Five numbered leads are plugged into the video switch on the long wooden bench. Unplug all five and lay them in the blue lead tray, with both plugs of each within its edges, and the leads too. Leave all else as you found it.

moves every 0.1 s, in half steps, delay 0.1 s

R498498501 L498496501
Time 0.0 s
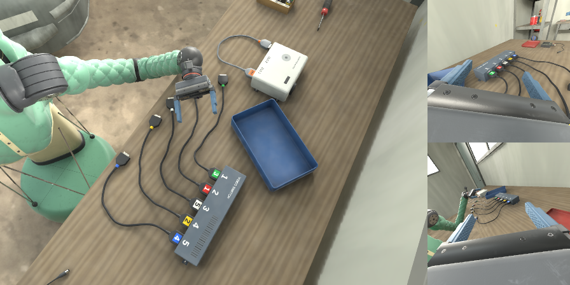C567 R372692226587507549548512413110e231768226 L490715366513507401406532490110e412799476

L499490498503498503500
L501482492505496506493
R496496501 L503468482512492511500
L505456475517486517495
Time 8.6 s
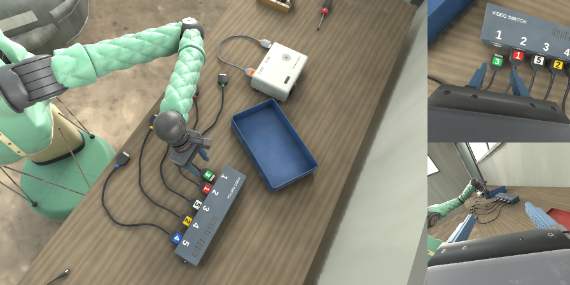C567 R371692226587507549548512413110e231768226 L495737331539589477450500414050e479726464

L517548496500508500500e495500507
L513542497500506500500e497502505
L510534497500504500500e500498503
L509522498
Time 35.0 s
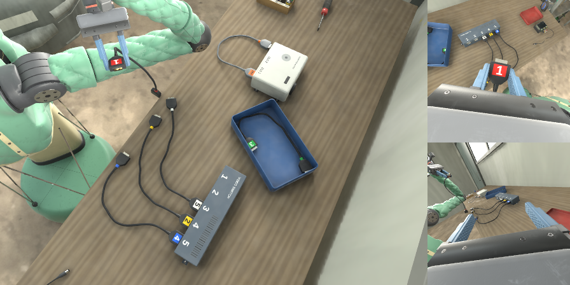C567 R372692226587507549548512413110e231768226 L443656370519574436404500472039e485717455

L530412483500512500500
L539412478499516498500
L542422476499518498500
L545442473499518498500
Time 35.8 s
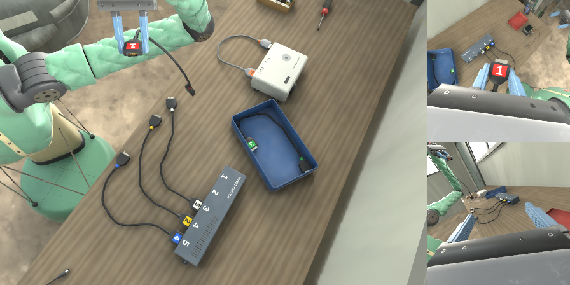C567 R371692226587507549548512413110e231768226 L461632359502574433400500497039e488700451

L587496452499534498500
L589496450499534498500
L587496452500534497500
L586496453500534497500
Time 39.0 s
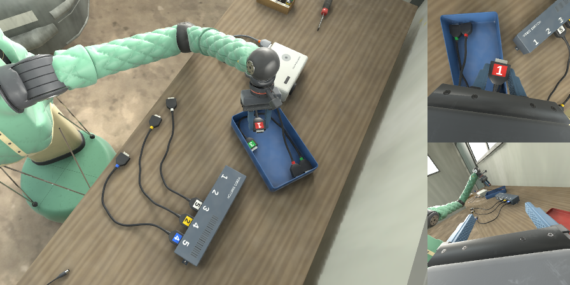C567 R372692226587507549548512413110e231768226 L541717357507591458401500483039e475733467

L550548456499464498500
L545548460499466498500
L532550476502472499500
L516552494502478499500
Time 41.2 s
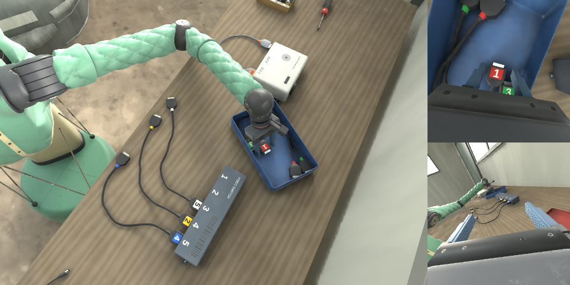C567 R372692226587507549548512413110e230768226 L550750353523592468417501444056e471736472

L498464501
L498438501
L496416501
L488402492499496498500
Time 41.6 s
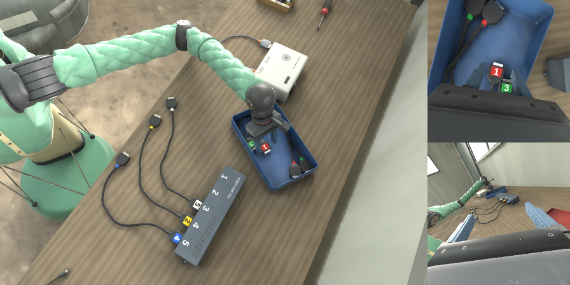C567 R372692226587507549548512413110e230768226 L550744354522592468418500443056e472735471

L475404482499492498500
L452430464499486498500e522462482
L429466445499484498500
L414492433499484498500
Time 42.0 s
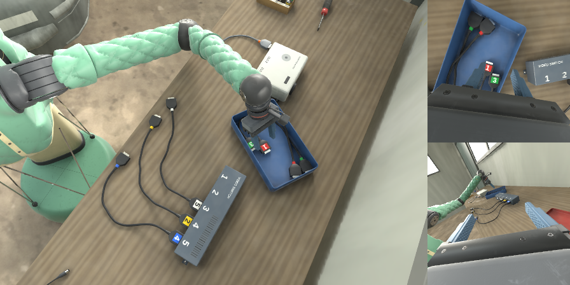C567 R372692226587507549548512413110e230768226 L543726348526591469422501437056e476729467

L413496432497484497500
L411496433496482498500
L413496435497482500497
L410496432497484500500
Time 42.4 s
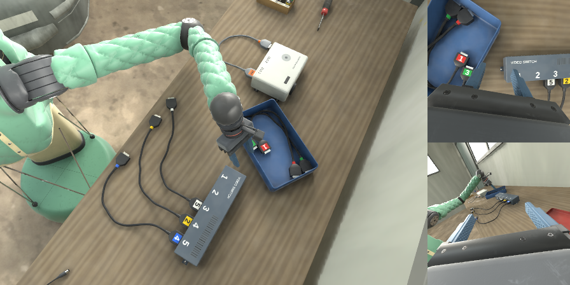C567 R372692226587507549548512413110e231768226 L528725336531591471429501429056e479725463

L413496432499484498500e532436458
L410496432499484498500e535428451
L411496433497484500500e534426446
L413496435497484500500
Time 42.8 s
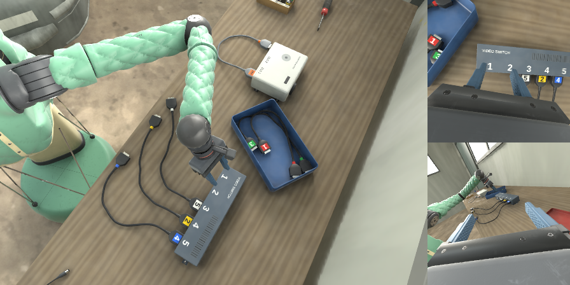C567 R371692226587507549548512413110e231768226 L507726319536590474440501420053e485714455

L413496435497482500500
L426510445499486498500
L443528459499490498500
L467538478
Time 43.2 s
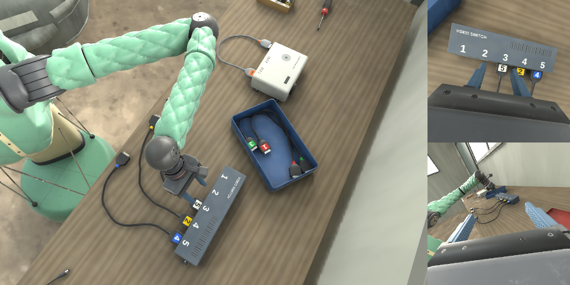C567 R371692226587507549548512413110e231768226 L491727306540589477449501414053e492699443

L486532493498498501500
L497520500
hold
hold
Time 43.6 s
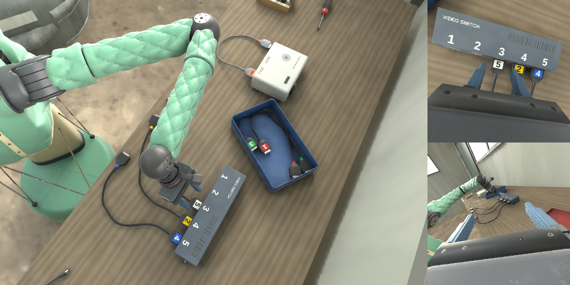C567 R372692227587507549548512413110e230768226 L488734304540589478451500413053e493696440

hold
hold
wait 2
L498496504
hold
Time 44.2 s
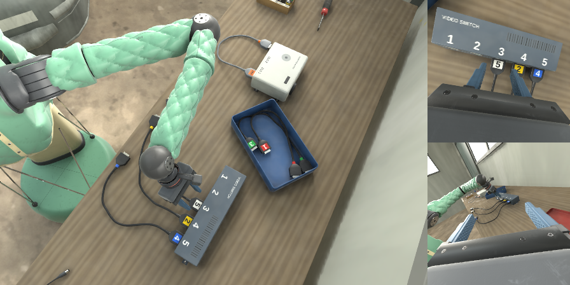C567 R371692226587507549548512413110e230768226 L488734304539589477451500413053e493696440

hold
L498496501
hold
L500502500
L502518499
L505534496
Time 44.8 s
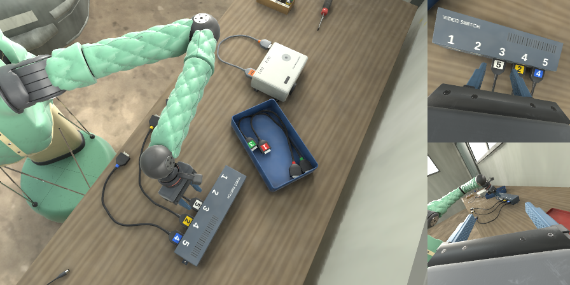C567 R371692226587507549548512413110e230768226 L489734305539589477451500413053e492697440

L507544496
L509546495500502500500
L507542496
L505532496
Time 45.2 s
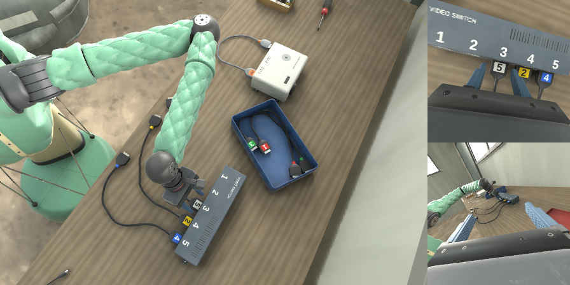C567 R372692226587507549548512413110e231768226 L491743304539589477450500413053e493698440

L502518499
L500508500
hold
hold
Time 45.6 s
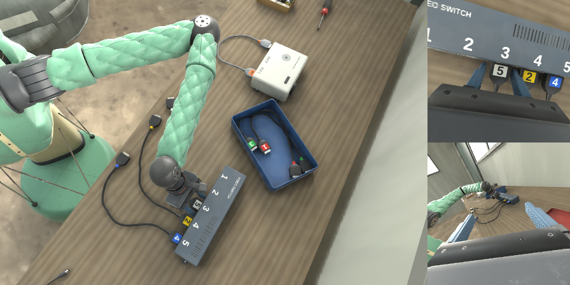C567 R372692226587507549548512413110e230768226 L492749303539589477450500413053e493698440

L497496500500500500460
L497496500500500500460
L498496501500500500460
L498496501499500498460
L500496503500500497490
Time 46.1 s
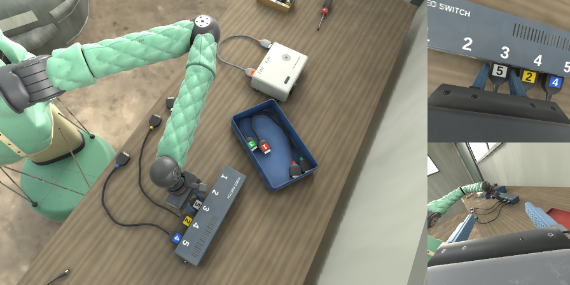C567 R371692226587507549548512413110e230768226 L491749303539589477450500413039e493698439

L500496503502500499490
L500496503500500500490
L497496503
L491496505
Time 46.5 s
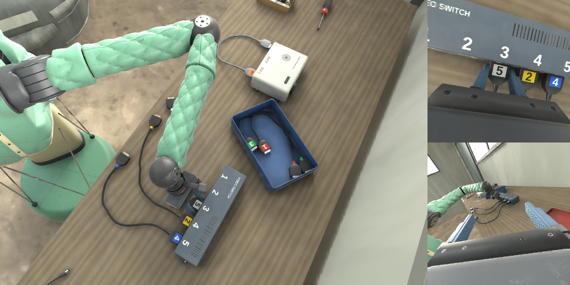C567 R372692226587507549548512413110e231768226 L491749303539589477450500413039e493698440

L482496510
L471496516
L465490521
L465482521
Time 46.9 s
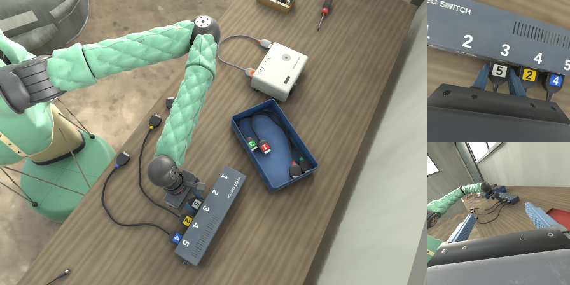C567 R372692226587507549548512413110e231768226 L490749304540589477450500413039e492699440

L475460513
L481432508
L484406506500502500500
L482392507500504497500
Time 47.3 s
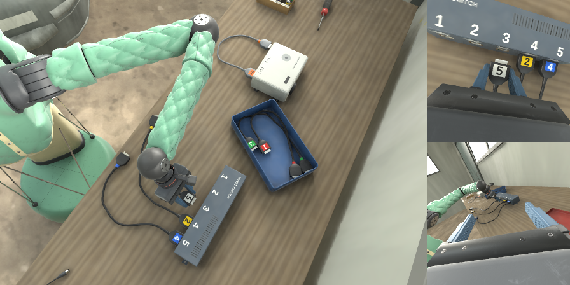C567 R371692227587507549548512413110e230768226 L484743307539589477450500413039e492699442

L475388508499508496500
L468386505498514494500
L464388504495518494500
L463388505495518494500
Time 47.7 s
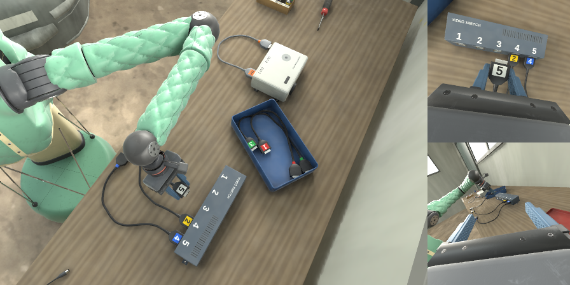C567 R371692226587507549548512413110e230768226 L480719308540588473445500417039e492695441

L463392505495518494500
L460388505495518494500
L460390505495518494500
L461390506495518494500e502462483
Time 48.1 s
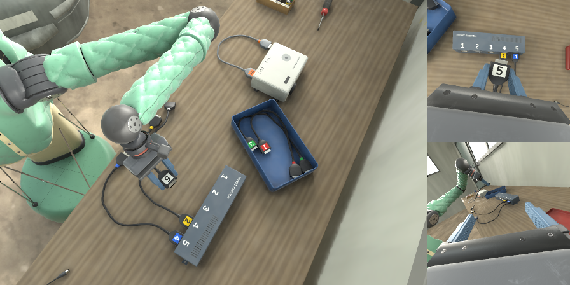C567 R372692226587507549548512413110e231768226 L472696309540585465434500425039e492689440

L466398515495520494500
L469412528495520494500
L473428556492518494500
L478444583492518494500
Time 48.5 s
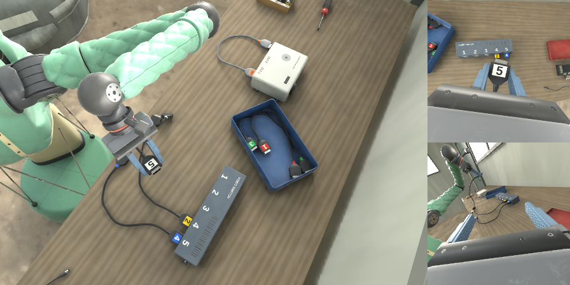C567 R371692226587507549548512413110e231768226 L466678311539582457425500433039e491684440

L485460601493520495500
L487466604495520497500
L486464600495518497500
L487462588495516497500
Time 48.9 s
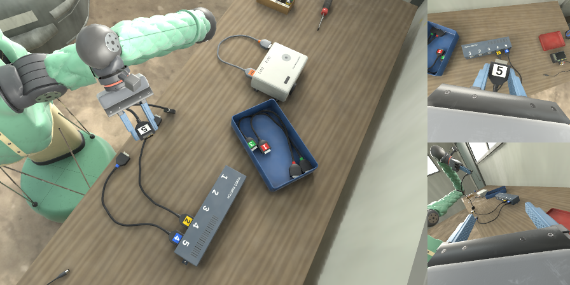C567 R371692227587507549548512413110e231768226 L462666331534577446416500446039e489700449

L489462566497512497500
L492468538499506498500
L496478514
L497490505
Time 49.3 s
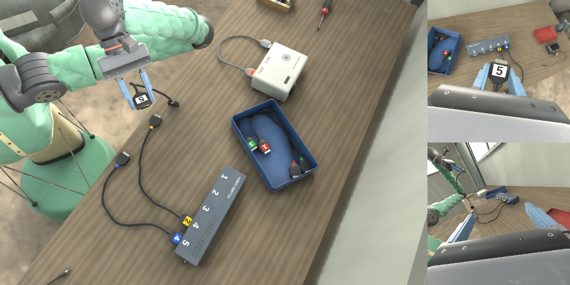C567 R371692226587507549548512413110e230768226 L460659345531574440411500454039e488709451

hold
hold
L498496501
hold
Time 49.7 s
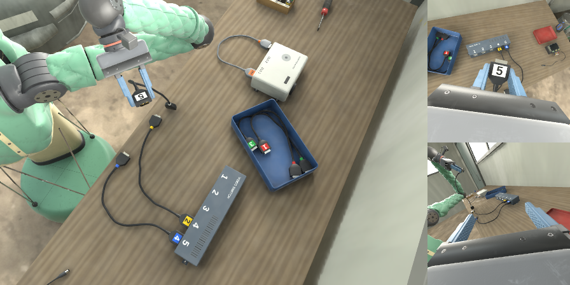C567 R372692226587507549548512413110e231768226 L460658346531574441411500454039e488709451

hold
L494496499
hold
hold
